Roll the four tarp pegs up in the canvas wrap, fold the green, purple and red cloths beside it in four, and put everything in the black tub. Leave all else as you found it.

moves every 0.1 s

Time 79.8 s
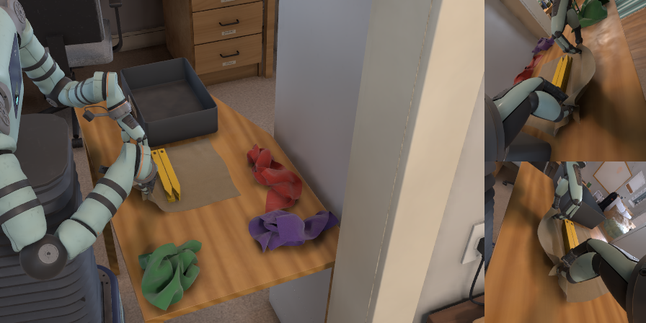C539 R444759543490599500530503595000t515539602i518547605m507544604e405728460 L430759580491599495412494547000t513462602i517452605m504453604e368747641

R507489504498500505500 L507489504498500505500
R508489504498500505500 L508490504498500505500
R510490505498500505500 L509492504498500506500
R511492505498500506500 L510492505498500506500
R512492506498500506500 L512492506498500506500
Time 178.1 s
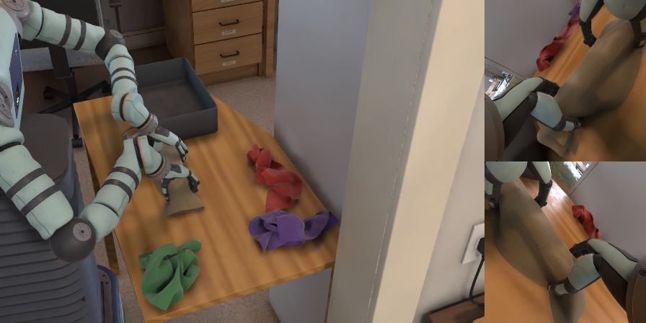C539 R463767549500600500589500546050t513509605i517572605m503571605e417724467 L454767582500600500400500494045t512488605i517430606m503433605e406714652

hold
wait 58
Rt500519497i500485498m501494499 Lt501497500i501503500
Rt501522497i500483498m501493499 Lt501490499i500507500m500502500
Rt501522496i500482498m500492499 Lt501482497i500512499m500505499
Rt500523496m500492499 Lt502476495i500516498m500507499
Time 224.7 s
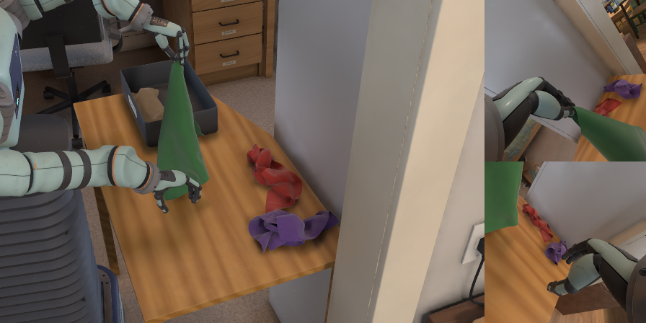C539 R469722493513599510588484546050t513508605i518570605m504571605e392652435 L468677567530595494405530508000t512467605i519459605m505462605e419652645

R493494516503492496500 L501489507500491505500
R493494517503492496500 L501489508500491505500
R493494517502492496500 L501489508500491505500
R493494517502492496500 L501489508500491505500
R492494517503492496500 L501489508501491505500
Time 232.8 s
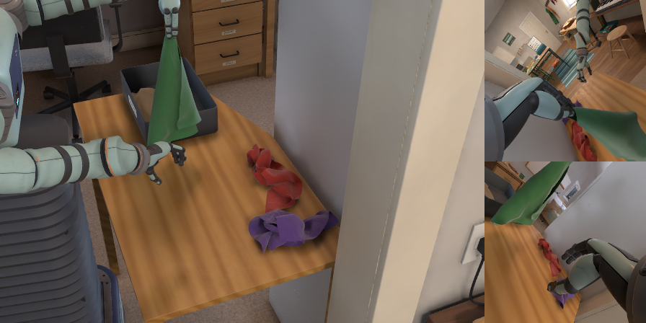C539 R463717512523594525564466568050t513508605i518570605m504571605e393653436 L462667576503600492472509596000t511467605i518460605m506461605e420666650

hold
hold
hold
hold
hold
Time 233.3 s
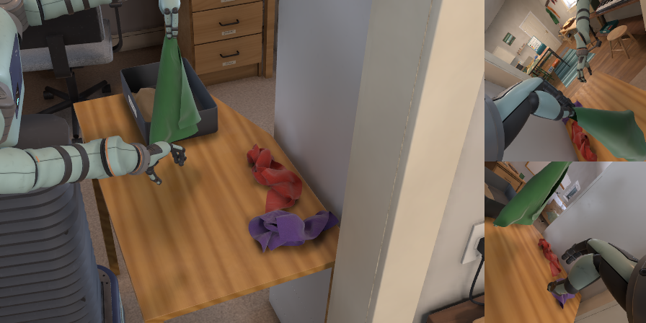C539 R463717512523594525564466568050t513508605i518570605m504571605e393653436 L462667576503600492472509596000t511467605i518460605m506461605e420666650

hold
hold
hold
hold
hold
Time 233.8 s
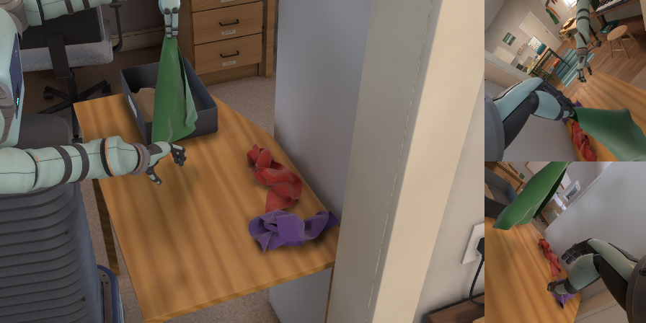C539 R463717512523594525564466568050t513508605i518570605m504571605e393653436 L462667576503600492472509596000t511467605i518460605m506461605e420666650

hold
hold
hold
hold
hold
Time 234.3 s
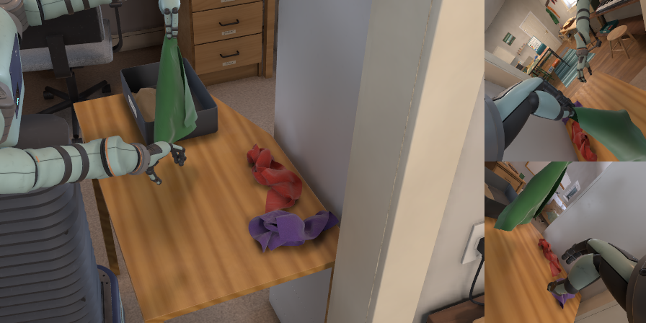C539 R463717512523594525564466568050t513508605i518570605m504571605e393653436 L462667576503600492472509596000t511467605i518460605m506461605e420666650

hold
hold
hold
hold
hold
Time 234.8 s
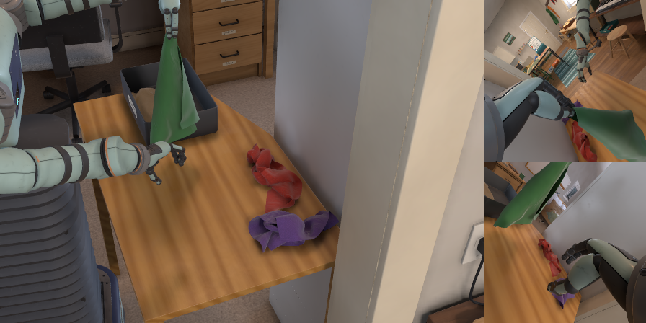C539 R463717512523594525564466568050t513508605i518570605m504571605e393653436 L462667576503600492472509596000t511467605i518460605m506461605e420666650

hold
hold
hold
hold
hold
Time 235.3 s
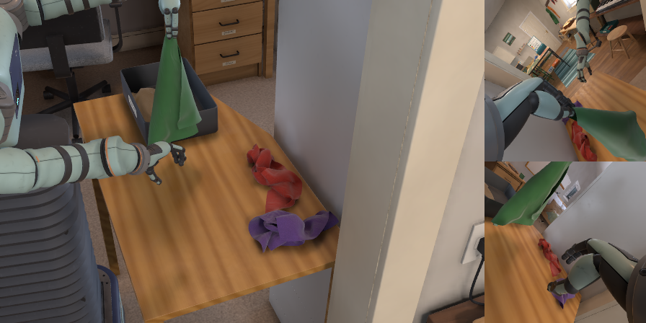C539 R463717512523594525564466568050t513508605i518570605m504571605e393653436 L462667576503600492472509596000t511467605i518460605m506461605e420666650

hold
hold
hold
hold
hold
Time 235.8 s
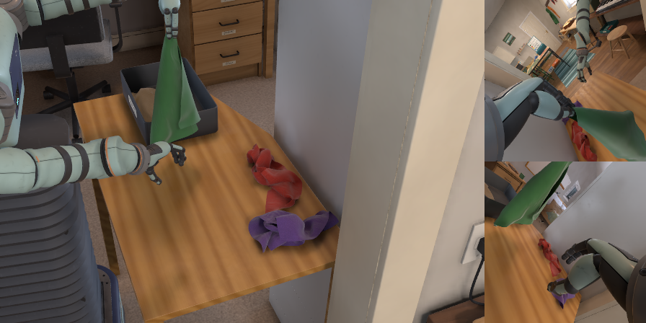C539 R463717512523594525564466568050t513508605i518570605m504571605e393653436 L462667576503600492472509596000t511467605i518460605m506461605e420666650

hold
hold
hold
hold
hold
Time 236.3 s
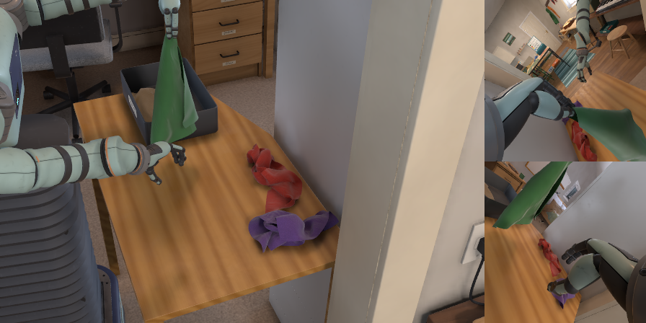C539 R463717512523594525564466568050t513508605i518570605m504571605e393653436 L462667576503600492472509596000t511467605i518460605m506461605e420666650

hold
hold
hold
hold
hold
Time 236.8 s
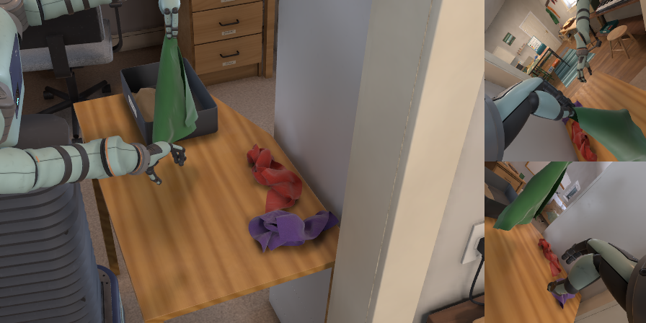C539 R463717512523594525564466568050t513508605i518570605m504571605e393653436 L462667576503600492472509596000t511467605i518460605m506461605e420666650

hold
hold
hold
hold
hold
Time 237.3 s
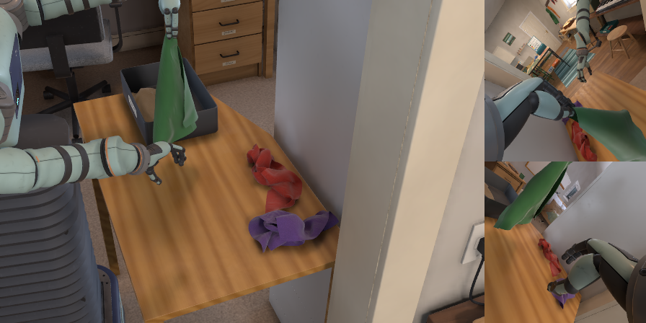C539 R463717512523594525564466568050t513508605i518570605m504571605e393653436 L462667576503600492472509596000t511467605i518460605m506461605e420666650

hold
hold
hold
hold
hold
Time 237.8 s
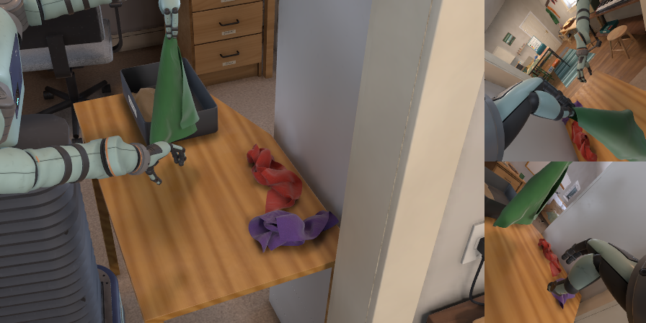C539 R463717512523594525564466568050t513508605i518570605m504571605e393653436 L462667576503600492472509596000t511467605i518460605m506461605e420666650

hold
hold
hold
hold
hold
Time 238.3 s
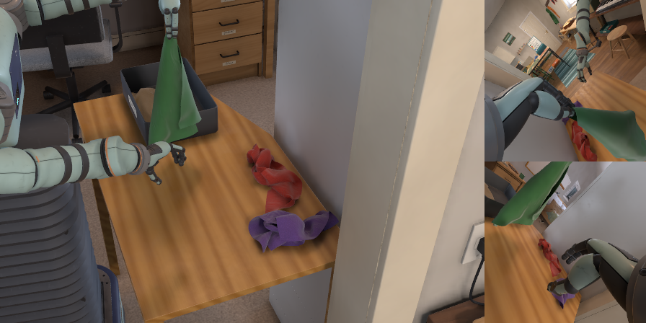C539 R463717512523594525564466568050t513508605i518570605m504571605e393653436 L462667576503600492472509596000t511467605i518460605m506461605e420666650

hold
hold
hold
hold
hold
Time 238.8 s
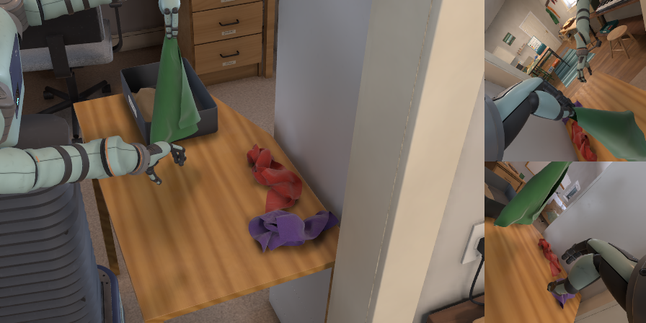C539 R463717512523594525564466568050t513508605i518570605m504571605e393653436 L462667576503600492472509596000t511467605i518460605m506461605e420666650

hold
hold
hold
hold
hold
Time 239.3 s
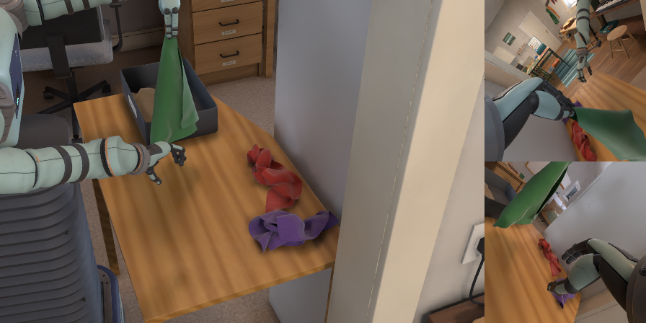C539 R463717512523594525564466568050t513508605i518570605m504571605e393653436 L462667576503600492472509596000t511467605i518460605m506461605e420666650

hold
hold
hold
hold
hold
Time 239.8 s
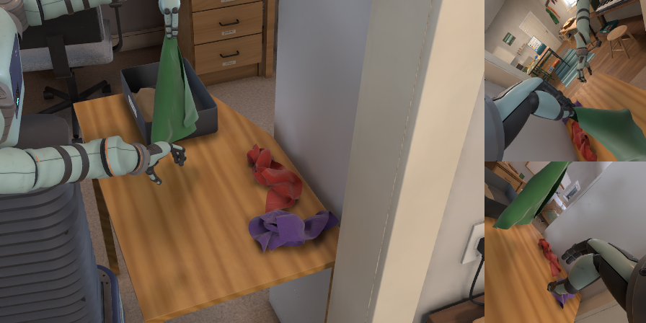C539 R463717512523594525564466568050t513508605i518570606m504571605e393653436 L462667576503600492472509596000t511467605i518460605m506461605e420666650

hold
hold
hold
hold
hold
R499500503500500501500
